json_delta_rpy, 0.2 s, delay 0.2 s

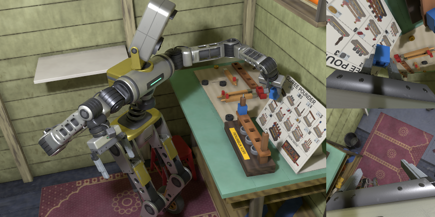R 336 -471 362, 42 0 -91, 0 -100 0, 110. L 505 414 239, 3 49 -87, -100 3 -2, 37. Base. Camera 1027 -1013 1162, -54 62 -57, 78 62 -7

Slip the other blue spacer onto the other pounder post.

{"left": {"position": {"x": 22.6, "y": -45.9, "z": 11.9}, "rotation": {"roll": 0.2, "pitch": 0.3, "yaw": -7.5}, "grip": 0.24}}
